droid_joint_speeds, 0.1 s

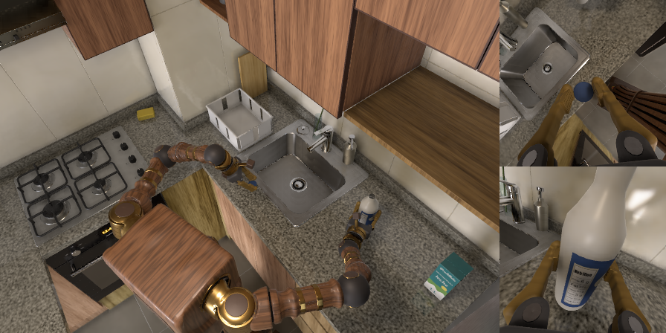R joints 90 45 46 81 -43 43 153, 689 -330 1014, 98 12 -13, 13 -99 -1, 66. L joints 77 31 124 121 74 93 33, 442 40 1186, 35 -40 -85, -76 -66 0, 31. Torso joints 504. Camera -112 -517 2272, 44 44 -78, 62 -78 -9

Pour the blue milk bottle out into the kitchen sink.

[0.06, -0.13, -0.06, 0.05, 0.27, 0.07, -0.34, 0.43, 0.00, 0.01, 0.00, 0.00, 0.00, 0.00, 0.00, 0.76, 0.001]
